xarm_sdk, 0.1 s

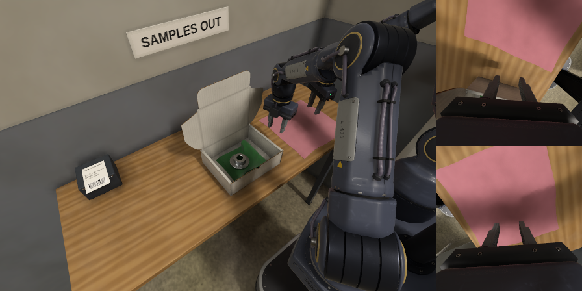R 479 -288 83, 4 3 -100, 95 -31 3, 42. L 485 -69 91, -1 0 -100, -97 -24 1, 42. Base. Camera 89 444 650, 59 -36 -73, -57 -82 -5
right.set_servo_cartesian([479.4, -287.8, 83.4, 178.3, -2.2, 72.1])
right.set_gripper_position(327)
left.set_servo_cartesian([484.8, -68.9, 91.0, 179.7, 0.1, -76.1])
left.set_gripper_position(327)
base.move(0.0, 0.0, 0.0)

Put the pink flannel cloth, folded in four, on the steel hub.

right.set_servo_cartesian([480.0, -339.0, 77.1, 179.2, -0.4, 81.8])
left.set_servo_cartesian([491.0, -118.7, 78.7, 179.9, -0.1, -87.5])
base.move(0.0, -0.1, 0.0)
